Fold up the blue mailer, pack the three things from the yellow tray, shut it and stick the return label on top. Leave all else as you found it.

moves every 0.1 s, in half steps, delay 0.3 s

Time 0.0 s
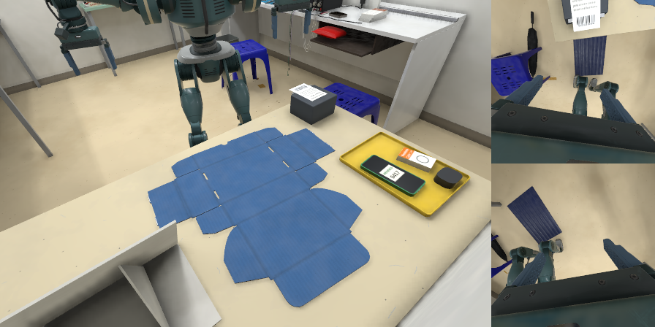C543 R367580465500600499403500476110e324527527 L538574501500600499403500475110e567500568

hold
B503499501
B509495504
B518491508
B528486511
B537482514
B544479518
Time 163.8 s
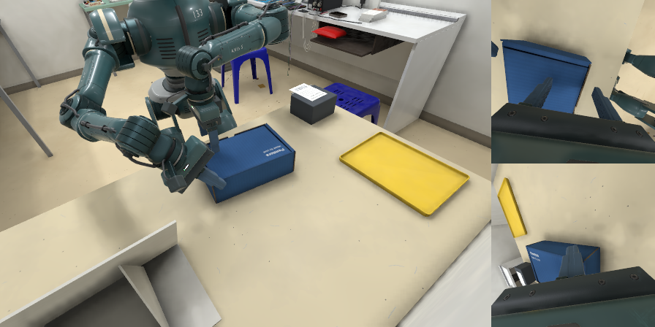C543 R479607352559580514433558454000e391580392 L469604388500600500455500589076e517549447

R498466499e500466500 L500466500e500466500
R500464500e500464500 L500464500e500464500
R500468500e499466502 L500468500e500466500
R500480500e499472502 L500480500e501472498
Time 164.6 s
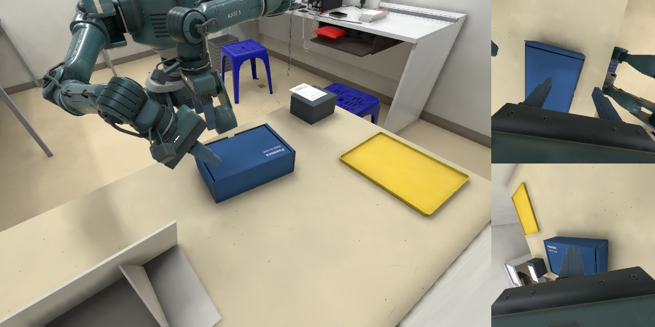C543 R479590352559580514433558454000e391563392 L469587388500600500455500589076e517532447

hold
R491500522504500497527 L501484498
R479500550506498492500 L501468498
R464502578511498488500 L500450500
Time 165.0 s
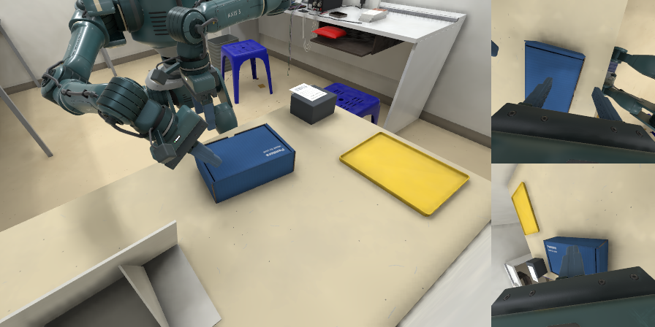C543 R479591352559580514433558454000e391563392 L469587388500600500455500589076e517532447

R455502600515496485500 L499440502
R452502610515494485500 L500446500
R454502611515494483500 L500462500
R464504614518494482500e419524539 L500480500
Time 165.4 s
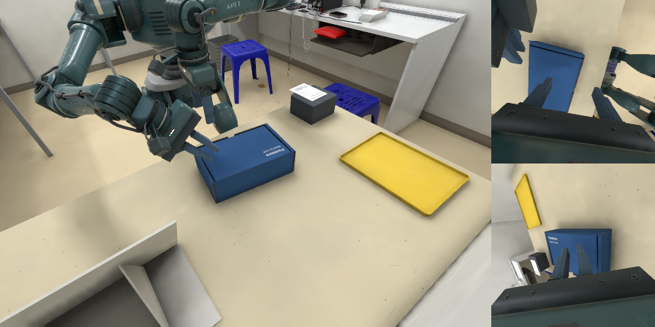C543 R475591362563576518436563456020e381568394 L469581388500600500455500589076e516529447

R478504617518494482500
R503504616517494484500
R526504615517494484500
R539504612517494484500
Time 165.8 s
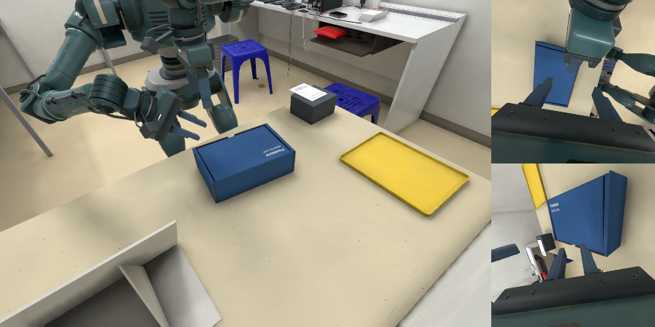C543 R466592386571565528446575462027e361576402 L469572388500600500455500589076e515525447

R544504611517496484500
R545504609515496485500
R547504610515494485500
R550504607517494484500
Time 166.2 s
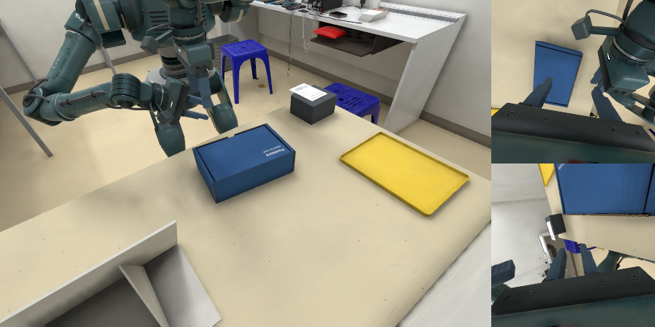C543 R470593411576552538457585469027e357583408 L469572388500600500455500589076e515525447

R555504603517496484500
R570504586516496486500
R589502568516494486500
R601502552516496486500
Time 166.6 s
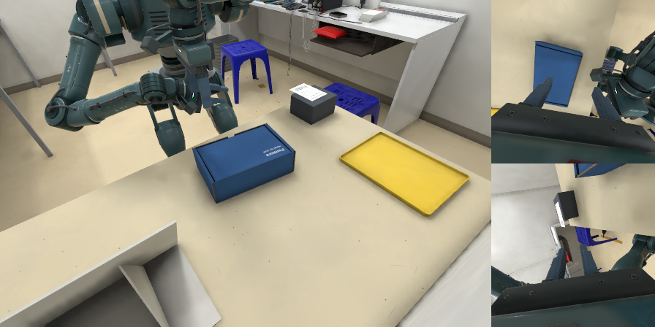C543 R481594435580538546469593479027e364593414 L469572388500600500455500589076e515525447

R607504542516496486500
R610504536516496486500
R607502533516496486500
R586504526512498490500
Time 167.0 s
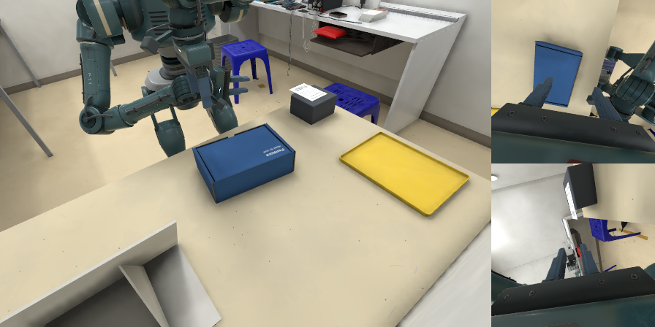C543 R499595451582522553480597490027e382603421 L469572388500600500455500589076e515525447

R561502518508500493500
R532502508505500496500
hold
hold
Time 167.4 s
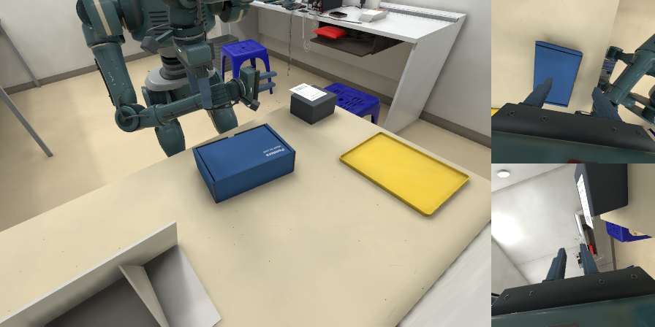C543 R522595459581508558490599501027e403607430 L469572388500600500455500589076e515525447

hold
hold
hold
R505510503
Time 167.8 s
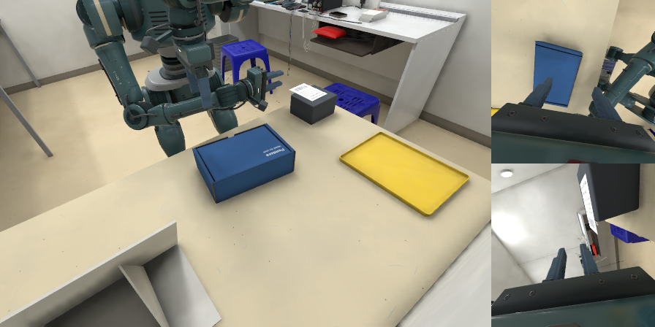C543 R526595460581505558492600503027e407607432 L469572388500600500455500589076e515525447

R511522506
R516534508
R520542508
R522544509
R523542512
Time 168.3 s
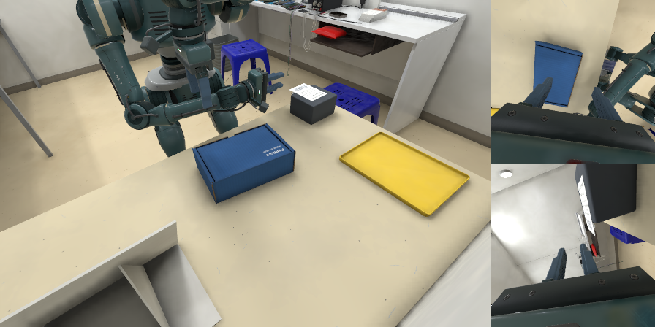C543 R527598461581505558492600503027e408608434 L469572388500600500455500589076e515525447

R530532520
R536520526e536492514
R531510523e529490504
R522504514499500502500e521490499
